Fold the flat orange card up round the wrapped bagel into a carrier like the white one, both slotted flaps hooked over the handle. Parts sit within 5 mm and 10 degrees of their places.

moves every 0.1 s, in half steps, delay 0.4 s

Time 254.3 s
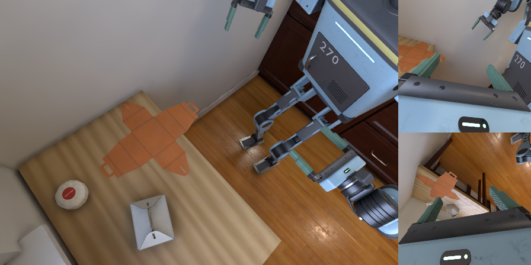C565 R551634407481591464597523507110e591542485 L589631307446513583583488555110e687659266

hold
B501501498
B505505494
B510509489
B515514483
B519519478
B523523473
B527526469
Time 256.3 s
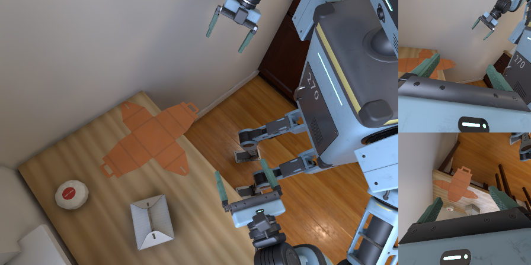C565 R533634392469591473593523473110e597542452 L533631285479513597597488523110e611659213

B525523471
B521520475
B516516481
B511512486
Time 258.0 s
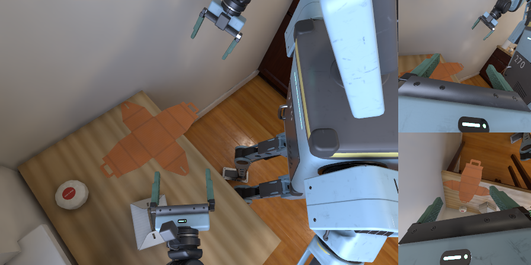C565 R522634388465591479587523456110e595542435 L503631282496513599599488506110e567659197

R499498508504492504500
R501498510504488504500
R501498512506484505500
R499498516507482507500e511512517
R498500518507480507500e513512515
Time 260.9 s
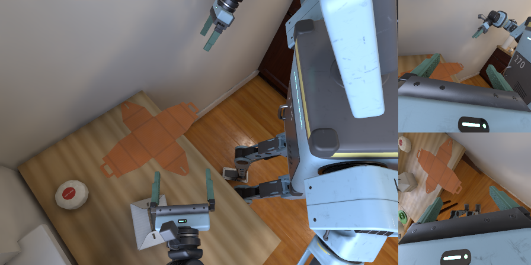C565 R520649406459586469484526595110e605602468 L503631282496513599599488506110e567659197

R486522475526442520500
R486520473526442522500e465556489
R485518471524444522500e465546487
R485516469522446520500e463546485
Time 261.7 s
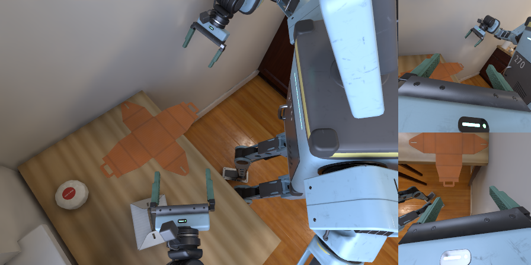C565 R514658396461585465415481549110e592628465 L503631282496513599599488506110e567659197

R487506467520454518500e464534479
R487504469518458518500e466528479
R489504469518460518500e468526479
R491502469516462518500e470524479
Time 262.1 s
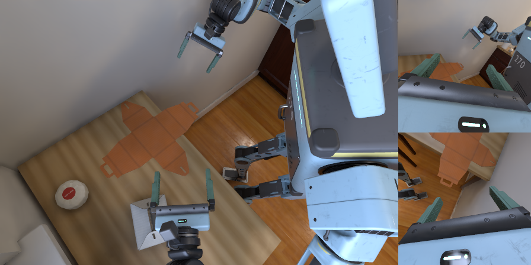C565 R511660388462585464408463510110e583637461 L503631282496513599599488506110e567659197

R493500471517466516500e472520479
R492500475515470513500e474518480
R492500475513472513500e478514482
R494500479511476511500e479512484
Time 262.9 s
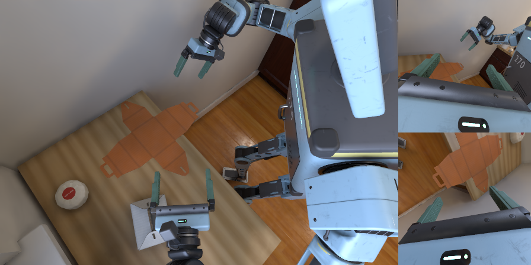C565 R507661376461585464428448455110e571646452 L503631282496513599599488506110e567659197

R499500494504492504500e494504495
hold
hold
R500500500
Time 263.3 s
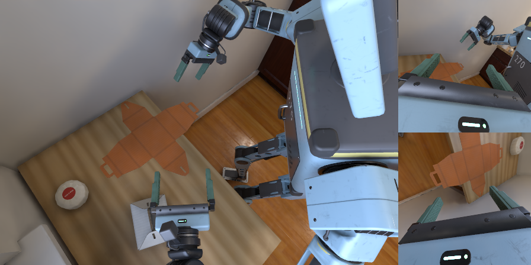C565 R507661374461585464436447444110e568647450 L503631282496513599599488506110e567659197

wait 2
R500502500 L497504506497500510460
R500504500 L493510513494498522460
R500508500 L488520523488498539460
R500512500 L485528531483498553461
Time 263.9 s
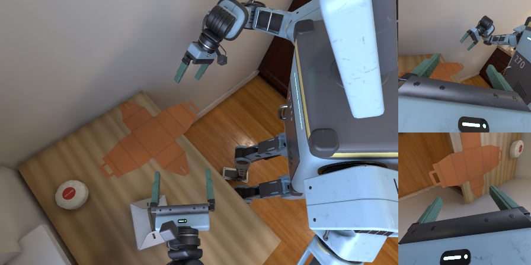C565 R506661373461585464437447443110e568648450 L503631282496513599599488506110e567659197

R500514500 L483534535480498564500
R500514500 L481538534478500568500
R500514500 L481540534474504570500
R500514500 L483540533472506570500
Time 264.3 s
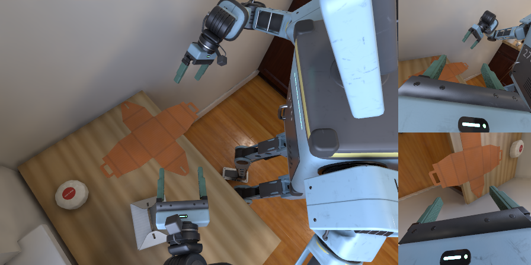C565 R506662373461585464438447443110e569648450 L501634286492518598599510507068e565661200

R500514500 L483542533472508570500
R500514500 L483544531470512570500
R500512502 L483544529467514571500
R500512502 L485542529468516569500
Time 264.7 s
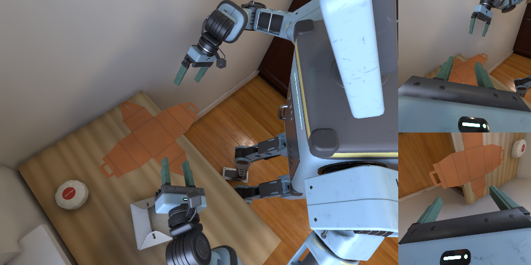C565 R506665373461585464438447443110e570649450 L497642293481529594582557499051e563664204

R500514500 L487544529466518569500
R500514500 L486544527464520569500
R500514500 L486544523462524569500
R500514500 L486544523460526569500
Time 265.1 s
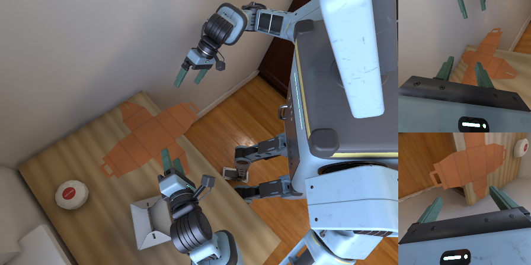C565 R506668373461585464437447443110e571650450 L493652300471537588542588476051e561666207

R500514498 L488544523458528568500
R500514500 L490542521458530568500
R500514500 L490540519458534568500
R500514500 L490540519456536568500
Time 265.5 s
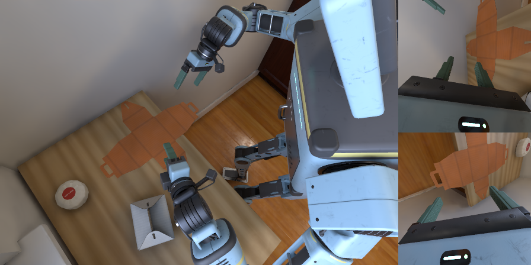C565 R506671373461585464437447443110e573651450 L490661306464545582489585449051e559667209

R500514500 L490540519454536568500
R500514500 L490538517452538566500
R500514500 L491536515452542564500
R500512500 L491534515450544566500
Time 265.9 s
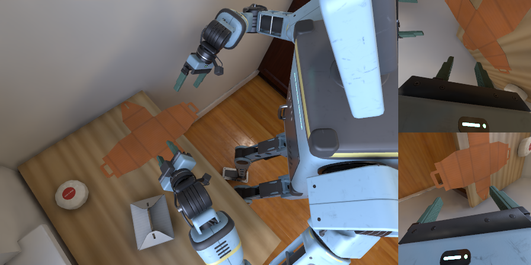C565 R506674373461585464437447443110e574652450 L488671311457550575435540436051e555665210

R500512500 L493534513450544566500
R500514500 L495532514450546564500
R500514500 L493530511448548564500
R500514500 L493528509446550563500
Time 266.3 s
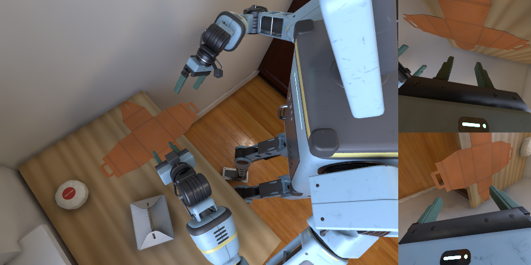C565 R506677373461585464437447443110e575653450 L485679315453555569412481456051e550662211

R500514500 L495524510446552563500
R500514500 L495524510446554563500
R500514500 L495522508446556563500
R500514500 L495518508444558563500
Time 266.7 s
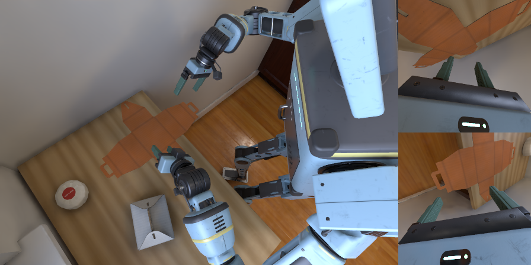C565 R506680373461585464437447443110e576654450 L484685317450557565423436496051e544658212

R500514500 L497516506442558563500
R500514500 L497514506444560563500
R500514500 L498512504444562563500
R500512500 L498510504442562563500
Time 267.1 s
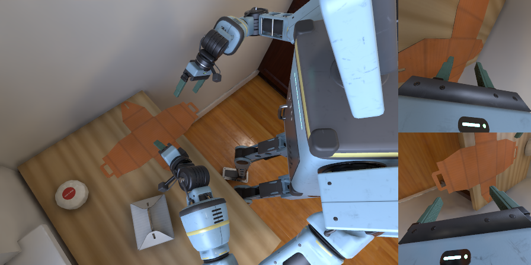C565 R506683373461585464438447443110e577655450 L483690319448559562469419550051e537651213

R500512500 L500506502444560561500
R500512500 L500504502449556556500
R500510500 L500502500462544541500
R500506500 L500500500476528526500
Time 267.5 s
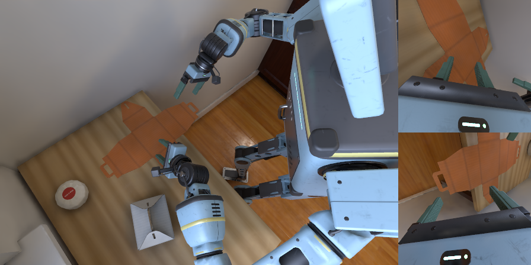C565 R506686373461585464437447443110e578655449 L482693320447560560532449580051e530642215

L500500500489514513500
L500500500495506506500
hold
R500500500 L500500500
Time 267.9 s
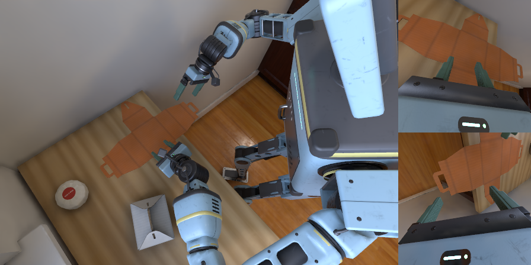C565 R506688373461585464437447443110e579656449 L482694320446560559571494570051e525635217

hold
hold
R510512501500500498500 L499514508
R518524502500498498500 L497528514
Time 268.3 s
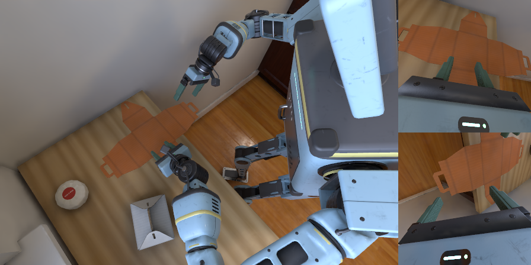C565 R506688373461585464437447443110e579656449 L482694320446560559574500567051e525634217

R514536501 L495536516
R506542501498500502500 L495534512
R498552498496500504500 L497528506500498502500
R493554493 L498520502
R483538484498500502500 L500510500500500500500
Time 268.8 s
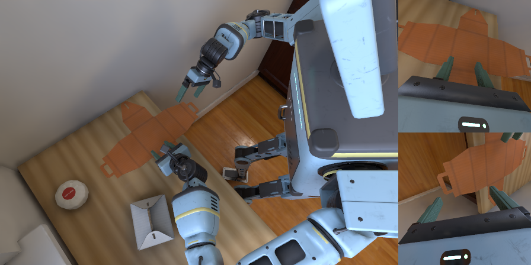C565 R509694373462585464438447442110e581657450 L481699323446560559574500567051e525638220

R476510478
R476466480
R481430484
R483418484502500498500
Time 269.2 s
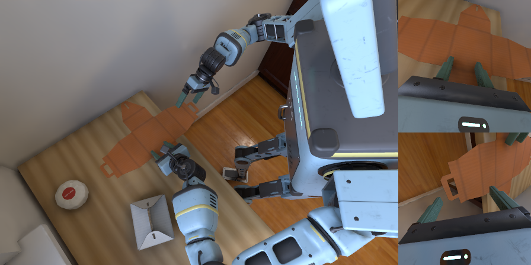C565 R507703372460583462438445444110e583660447 L481702324445559559574501568051e525641221

R478422480507500495500e438494474
R467424469509500489500
R456426458511500487500
R443432447511500487500
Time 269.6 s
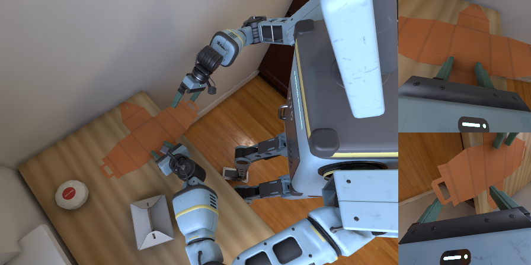C565 R503689368461584463438446443110e576660445 L481702324445559559574501567051e526641221

R431438440511500487500
R424446431509500489500
R418460424507500493500
R415478422
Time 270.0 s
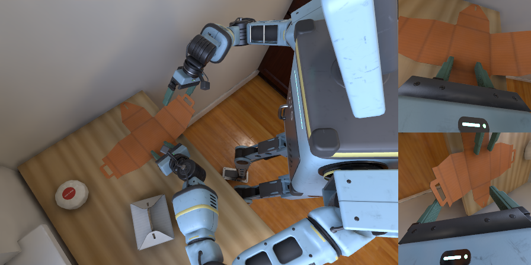C565 R494676360468590469434455439110e555657433 L481702324445559559574501568051e526641221

R415494422
R418516424500500500500
R422534429
R429556437
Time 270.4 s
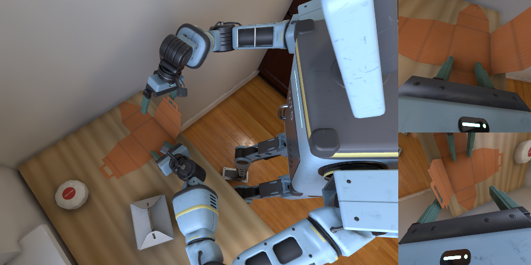C565 R477667344474593475432463437110e535648413 L481702324445559559574500568051e526641221

R439572446
R459580464
R478576482
R492562497
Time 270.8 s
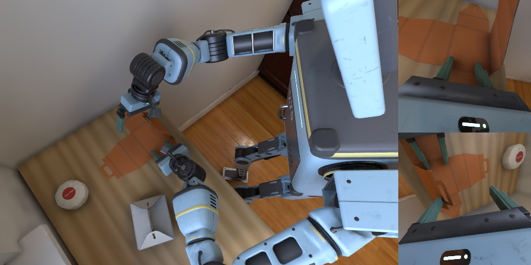C565 R459675327475593475431464436110e528643394 L481702324445559559574500568051e526641221

R500536504
R511486515500502500500
R524440524502502498480
R549426540505500494500
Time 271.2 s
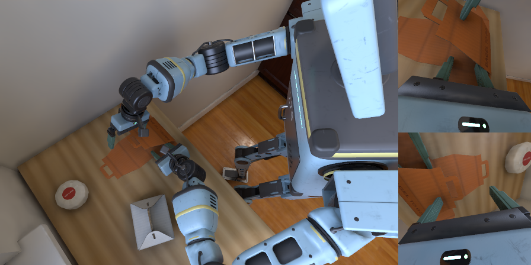C565 R455689323474593475432464437109e528646386 L481702323445559559574501568050e526641221

R573438555509500491463
R591462564511500487500
R598482567511498485464
R604504572513498485500e527506581
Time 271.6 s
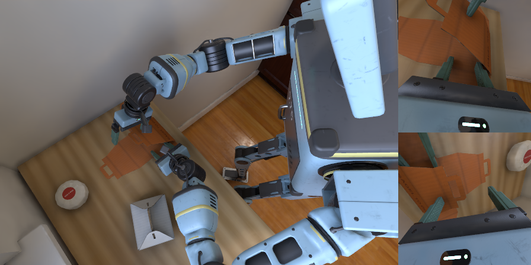C565 R461679328475594477431466436090e529645393 L481702324445559559574500567051e526641221

R602516571513500485460e526484593
R581522555511500487460e521482574
R553522535507500489500e514488545
R527518512e504490522
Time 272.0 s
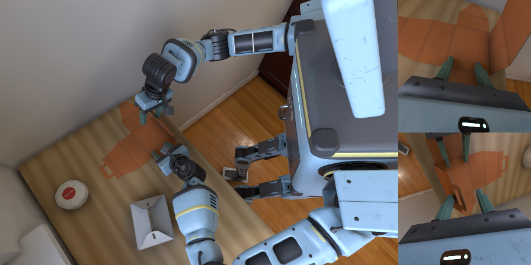C565 R481674343483597485429477434040e533648409 L481702324445559559574500567051e526641221

R506510501e497486508
R499506494
hold
hold
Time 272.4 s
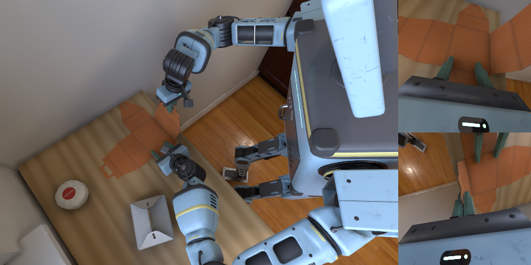C565 R494678351490599491427486433001e537644421 L481702324445559559574500567051e526641221

hold
L503492494
L507472487498498498500
R505494494498504498500 L518444474
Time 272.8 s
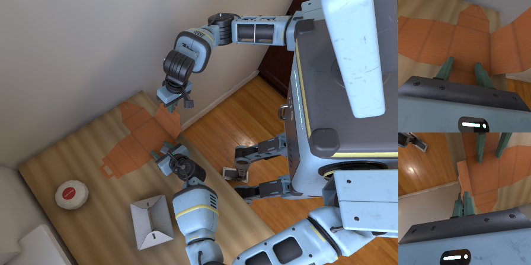C565 R493678351490599491427487433001e536643421 L481702324445559559574500567051e526641221

R515484489498514498500 L534430459500498500540
R541482472500540498500 L539424445500496500540
R567486452500568496500 L538424439498492498540
R558490433501586494500 L530426432498488498540
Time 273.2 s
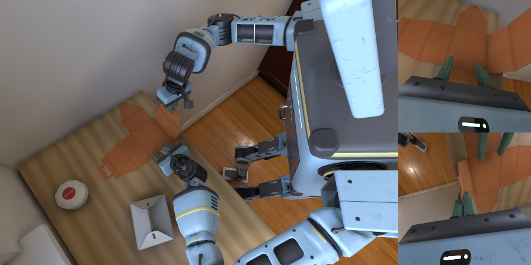C565 R494678351491599491426487434001e536643420 L483696321445560558573500568051e526637217

R535496419501598490500 L521426428498484498532e539444441
R508500412501602484500e467492403 L495430423498480496500
R488500413498602482500e457450424 L465438425499476494500
R469498423493604483500e456426448 L438446428499474494500
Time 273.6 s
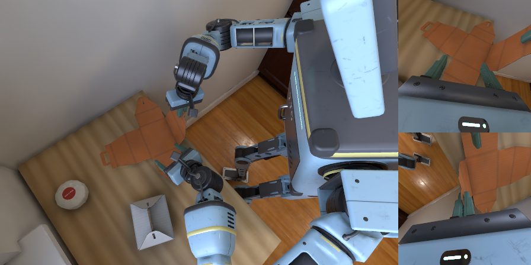C565 R504674341490599496405489472001e534647412 L491679308443561555569500572093e532626204

R458496434489604483500e465422461 L418450432496474496500
R448496449485602485500e480452472 L407464439496474496500
R443498463483602486500e494488477 L400478447498474496500
R440500477481604490500 L395496456498474496500
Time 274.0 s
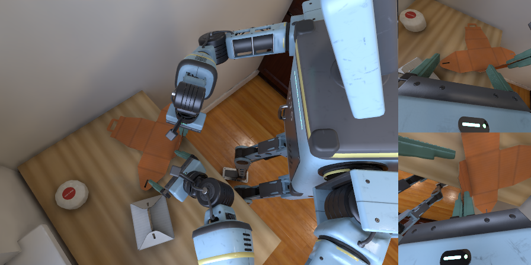C565 R503674323500600500411500545001e526639394 L485666292436563544556499583110e540615195

R437498490480604494500 L391510466496472496500
R431500504482602498500 L390526476496474496500
R425500513486602501500 L391538482498474498500
R424510519490600503500 L401554489498476498500
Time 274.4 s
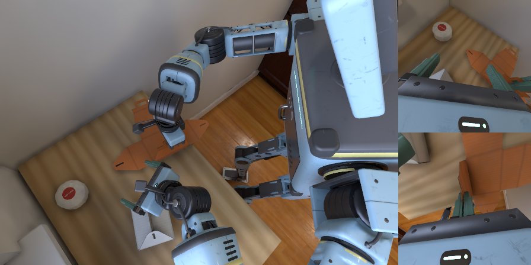C565 R490673314503599485476516596001e524634389 L462661279431566529537498593110e538610196

R430518522492594503500e502508500 L410568496498476496500
R446518519496574504500 L419580503496478496500
R465514515498550502500 L429586508496480498500e457540580
R483510507500526502500 L449574507498486500500
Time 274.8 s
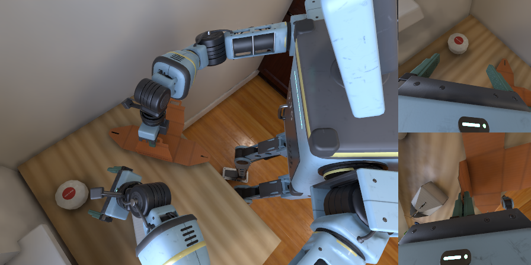C565 R476674316490597478539524589001e525638390 L442668276429569516521499598110e527614207

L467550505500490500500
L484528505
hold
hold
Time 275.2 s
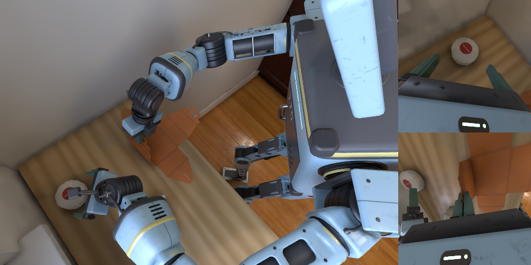C565 R468677319480596482571527565001e525639389 L426684276429571505507500600110e518621223

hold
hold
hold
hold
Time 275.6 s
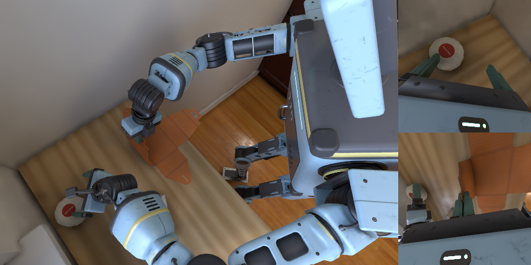C565 R468677319480596482571527565001e525639389 L424687277429571504505500600110e517623226

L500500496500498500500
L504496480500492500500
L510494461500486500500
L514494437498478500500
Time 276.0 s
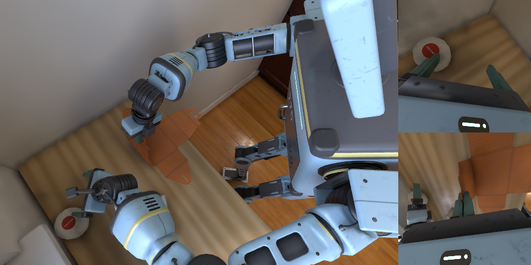C565 R468677319480596482571527565001e525639389 L424687277429571504505500600110e517623226

L519498423498472500500
L518504433500476500500
L512508451500482500500
L506506474500490500500
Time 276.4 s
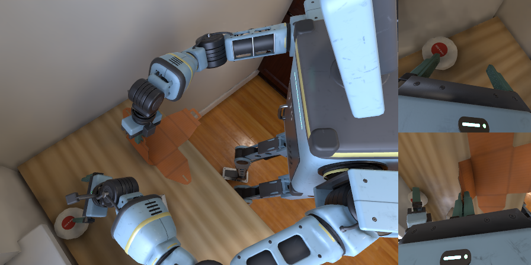C565 R468677319480596482571527565001e525639389 L426686269429571496495500600110e519623222

L501502490500496500500
hold
hold
L500500500
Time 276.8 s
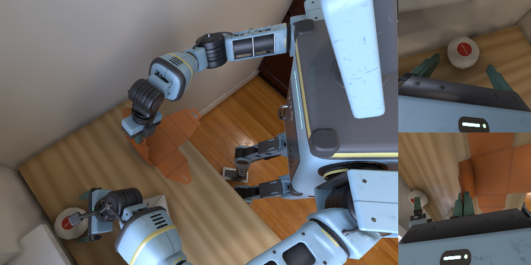C565 R468677319480596482571527565001e525639389 L429687258430571487481500598110e522624217

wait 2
R502498502502498500539 L492508499
R502488502500498500540 L480518496
R504464504495500506540 L470528495
R505442509491500511540 L462534495
R502434518484500517540 L460536494
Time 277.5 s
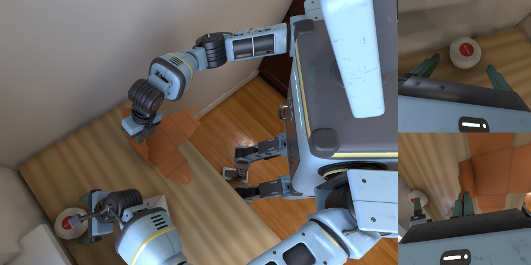C565 R468677319480596482571527565001e525639389 L429687258431571486481500598110e522624217

R501444530480500518540 L462534495
R523484552485500515540e529526583 L468530495
R554522569489500509531e545540598 L476522498500500500478
R575544577493500505500 L488512499
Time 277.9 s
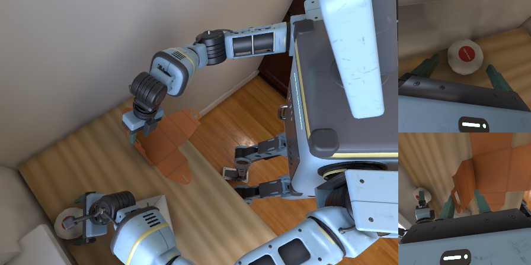C565 R469668321475594477569534564058e526638395 L422694256431571486481500598110e519628224

R583548578
R585550578500500502500
R584552576498500502500 L500496500
R582554574498500502500e588518588 L506482503
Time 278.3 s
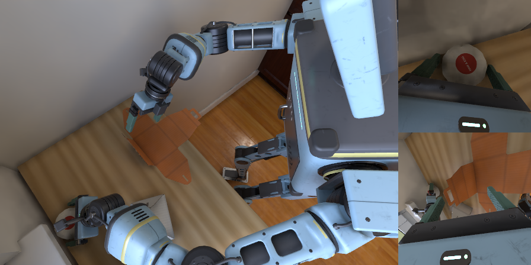C565 R476667333466588468565547559110e535646415 L416699256431571486481500598094e517631231

R578556569498500502500e591508582 L511464507500504500500
R575556565498500502500e594502575 L525444514500508500500
R565554558498500502500e589496562 L540432524500512500500e513454449
R548540544 L561432538500520500500e519454441
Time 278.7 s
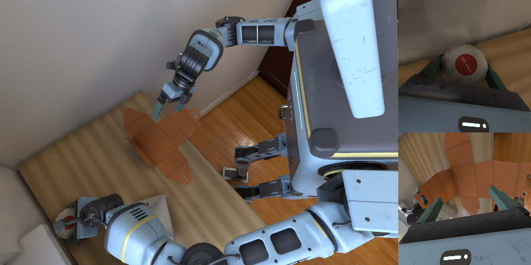C565 R496679351463587466564550558110e553652435 L416698256431571486481500598092e517630230

R532528527500500500500 L580444549500526500500e528462438
R515514511 L593454557500528500500
R504504502500500500500 L597456559500530500500
R500500502 L601462559500530500500
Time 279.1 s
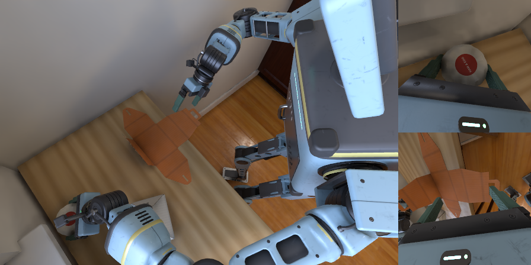C565 R509689363462585464563552557110e571652448 L422687260430571491488500599092e520622219

L603470559500530498500
R500500500 L607478560500532498500
L611486556500532500500
L614492554502530500500e520498478
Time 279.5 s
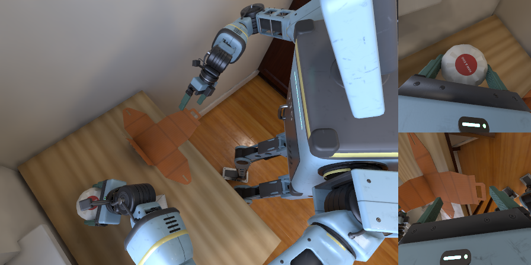C565 R512691365462585464563552557110e573651450 L442677272429570506509501600092e527617208

L611496556502530500500e513498485
L602500567500532498500
L590510576500532498500
L566522590500530500500
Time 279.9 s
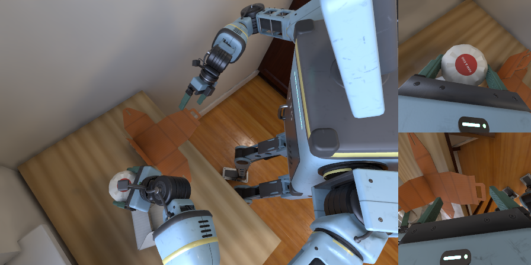C565 R512691365462585464563552557110e573651450 L465673284432570521531501595092e532616202

L543532600500528500500
L515542602500528500500
L487548595500526500500
L462554585500522500500
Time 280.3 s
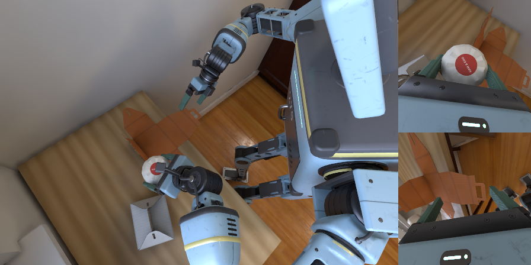C565 R512691365462585464563552557110e573651450 L486674299439571536551500586092e529618206

L449556576502520500500
L457542554502514500500
L471526534500508500500
L485512515500504500500
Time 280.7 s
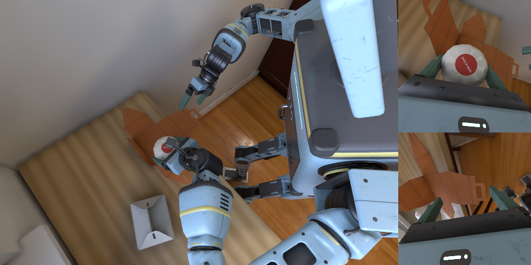C565 R512691365462585464563552557110e573651450 L485685322448571548568501573092e519624222

L493504505
hold
hold
hold
